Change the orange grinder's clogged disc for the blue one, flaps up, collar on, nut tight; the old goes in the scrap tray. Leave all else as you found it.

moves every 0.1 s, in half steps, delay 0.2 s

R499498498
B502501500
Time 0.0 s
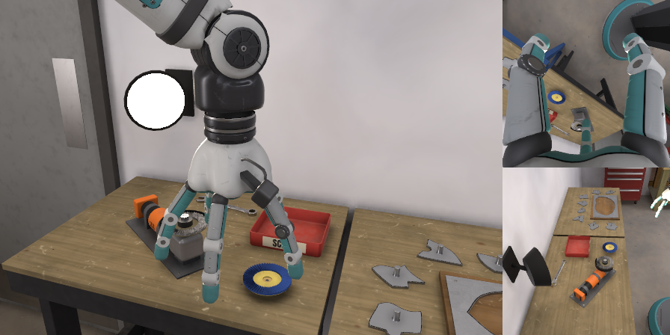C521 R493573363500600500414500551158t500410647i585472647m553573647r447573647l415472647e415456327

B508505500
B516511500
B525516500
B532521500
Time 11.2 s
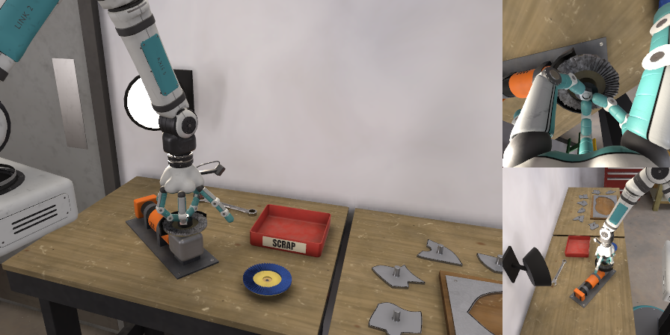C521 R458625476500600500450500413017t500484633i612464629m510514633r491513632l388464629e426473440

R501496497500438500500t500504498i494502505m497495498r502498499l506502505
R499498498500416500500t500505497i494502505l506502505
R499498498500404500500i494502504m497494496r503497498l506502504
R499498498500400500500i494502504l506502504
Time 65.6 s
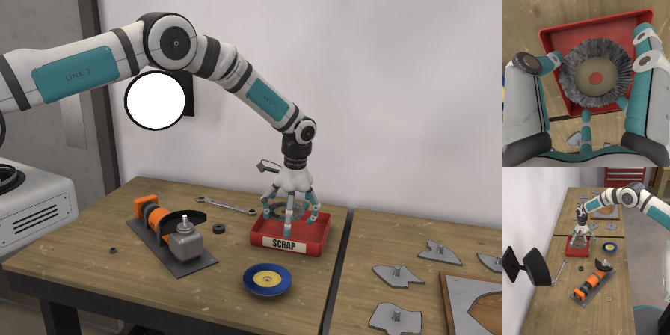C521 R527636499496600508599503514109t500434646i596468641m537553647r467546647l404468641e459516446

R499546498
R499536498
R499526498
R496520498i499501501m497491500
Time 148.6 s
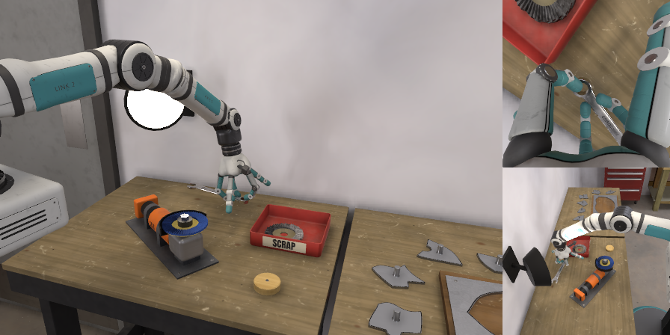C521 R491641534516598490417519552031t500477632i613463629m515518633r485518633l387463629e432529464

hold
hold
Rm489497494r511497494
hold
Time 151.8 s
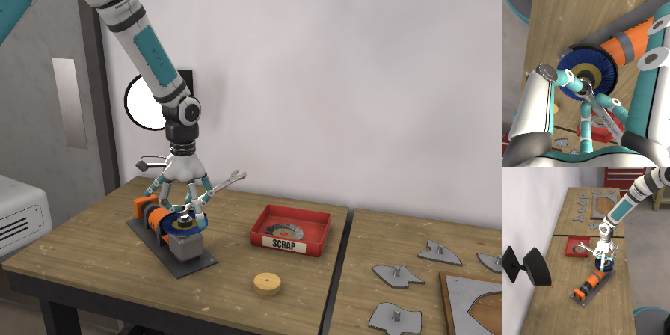C521 R459619477498600500571502570031t500477633i613463629m515519633r485519633l387463629e421474431

Rm483498490r517497490
hold
hold
R503502501498500504500
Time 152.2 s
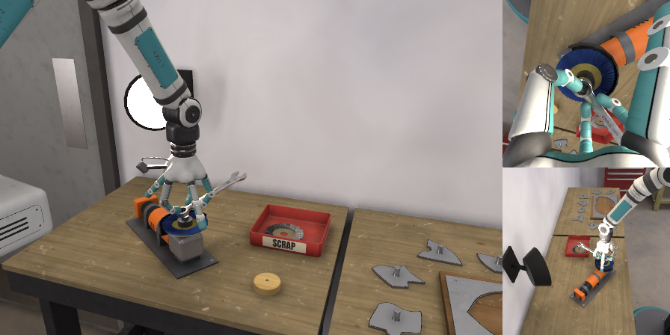C521 R459619477498600500571502571031t500477633i613463629m515519633r485519633l387463629e421474431

R504506502494498509500
R503508501r518497490
R502504499
R502500499m482497490
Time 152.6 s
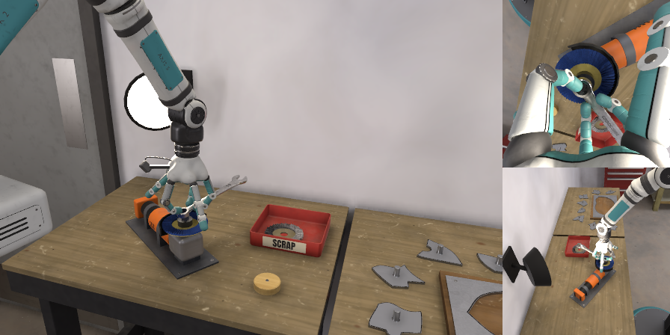C521 R460620477494600497570507571031t500477633i613463629m515519633r485519633l387463629e423476432

R503500501500500500500r518497489
R504500502493500504500m482497489
R503500501489500509500
R502502499487498513500
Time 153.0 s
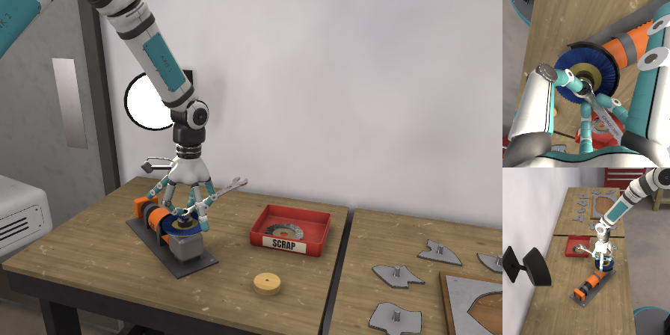C521 R460621477493600496570508571031t500477633i613463629m515519633r485519633l387463629e424478433

R502502499487496513500r519497489
R499500498491494508500t500497502m481497489
R499498498495494503500
R498498497498500501500
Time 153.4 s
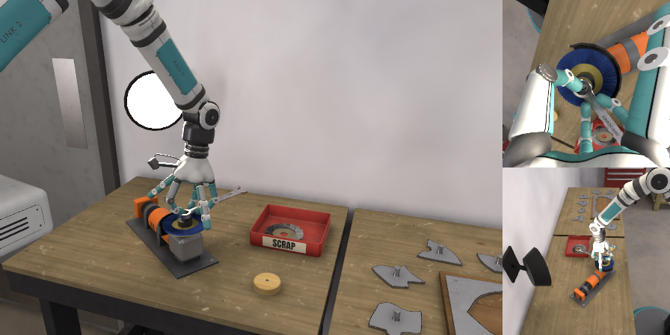C521 R460622478483597485567522571031t500477633i613463629m515519633r485519633l387463629e427483437

R499500496500510500500
R499500496500514500500m481497488r520497488
R499500496500512500500
R498500497502504499500
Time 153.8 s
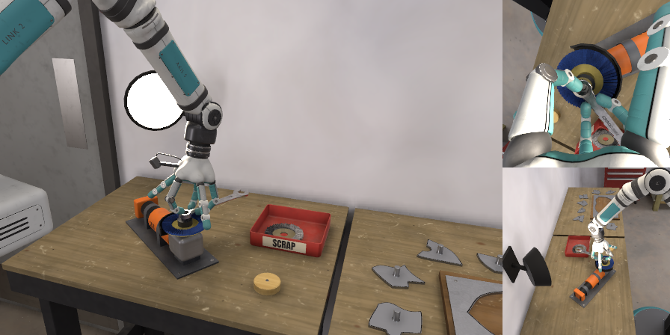C521 R460622478482597483569525568032t500477632i613463629m515519633r485519633l387463629e428484438

R498500497502496499500
R499502498500494500500m480496488
R499504498500494500500r520496488
hold
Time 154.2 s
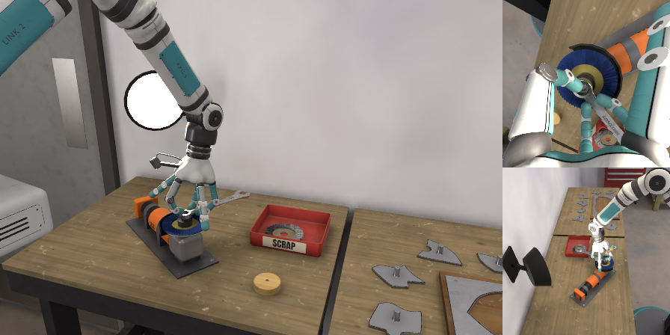C521 R460623477481597484569525567032t500477632i613463629m515519633r486519633l387463629e428484438

Rm479496488
hold
Rm479496487r520495487
hold
Rm479495487
hold
Rm478495487
Rr521495487
R499496498505494497500
R498494497507490496500m478495486r521495486
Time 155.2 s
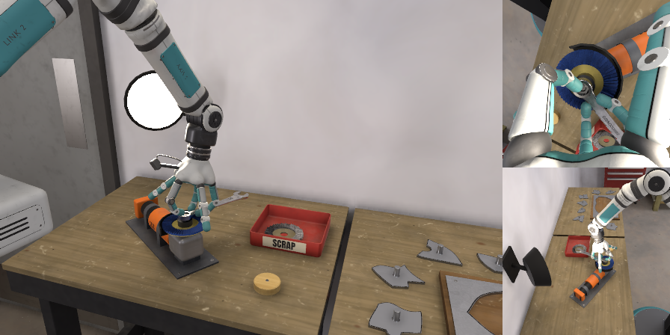C521 R460623478481597483568525569032t500477632i613463629m515519633r486519633l387463629e428485438

R498494497506496494500
R499496498502506496500
R501498497502510499500
R501500497501510502500m477494486r521494486
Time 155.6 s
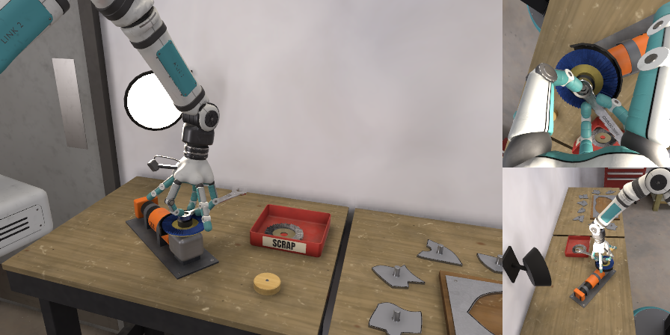C521 R460623478485598486567521572032t500477632i613463629m515519633r486519633l387463629e427483437

R501500497498502501500
R499500498498494501500r522494486
R499500498498492501500m477494485
R499500498498492501500r522494485
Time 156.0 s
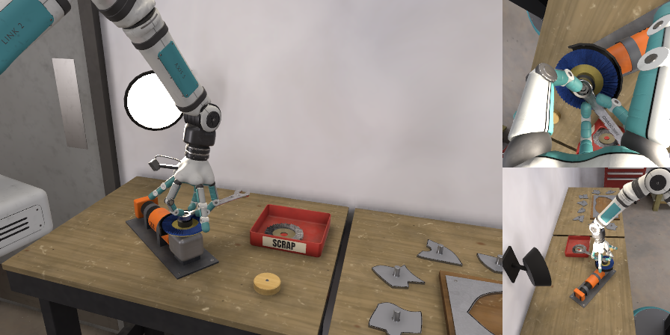C521 R460623478483597485569523569032t500477632i613463629m514519633r486519633l387463629e428484437

R499500498498498501500
R499498498499504503500t500498503
R501500497
hold
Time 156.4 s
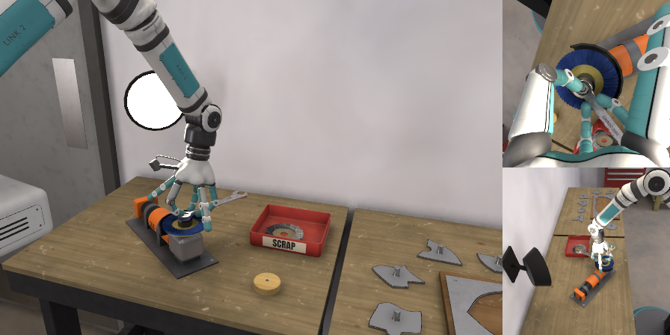C521 R460624478482597483566525571032t500477632i613463629m514519633r486519633l387463629e428485438

Rt500498502m477494484
R499500498m476494484
Rr523493484
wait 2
R499498498498500501500m476493484
R499498498495500503500t500496501m477495484r522495484
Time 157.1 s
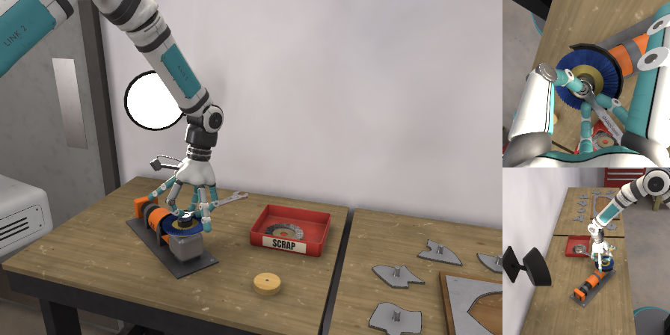C521 R460624478481597483567526570032t500477633i613463629m514519633r486519633l387463629e428485439

R499498498494500506500t500492502m479499485r520498485
R499496498494500506500t500487502m482502486r518502486
R501496497494500506500t500483505m483506492r517506493
R503494501496500505500t500486503m484507497r516507497
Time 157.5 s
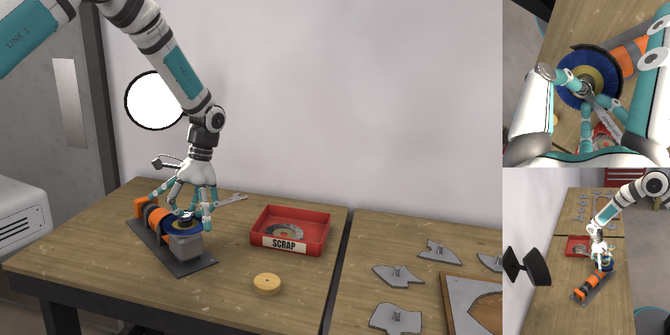C521 R460624478478595480566530569034t500475632i613463629m514519632r485519632l387463629e429487440

R504492502t500498502m484507499r515507499
R504496502500500500500t500504501m486508500r514508500
R505498504t500506501m487509500r513508500
R505498504m488509500r512509500
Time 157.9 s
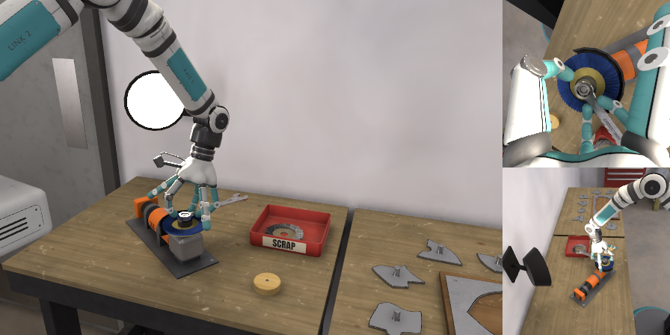C521 R459623477474594476565535568049t500459637i613463629m514524633r485524633l387463629e430489440

R505496504m490510500r510510501
R506496501m491511500r509510501
R506494501m491511500r509510501
R504494502m491510500r508510501
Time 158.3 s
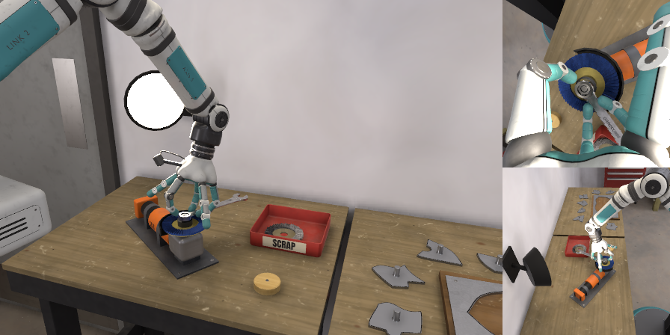C521 R460622477474594476565535568049t500464638i613463629m514527636r485527636l387463629e430489440

Rm494507501r508510501
Rm495506500r507509500
Rm496505500r506508500
Rt500499500m497504500r505507500
